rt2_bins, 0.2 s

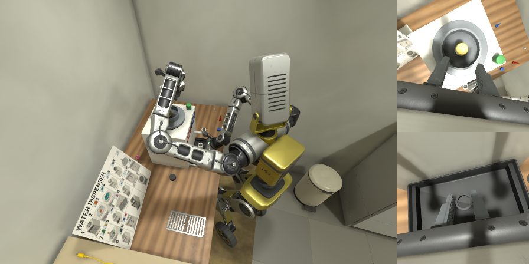R 355 113 32, 52 43 -74, 63 -77 0, 30. L 455 219 451, 35 0 -94, 0 -100 0, 50. Base. Camera -203 572 1066, 51 -41 -76, -64 -77 -1

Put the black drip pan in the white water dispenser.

0 128 128 128 127 129 128 157 123 139 131 128 133 151 183 128 128 128
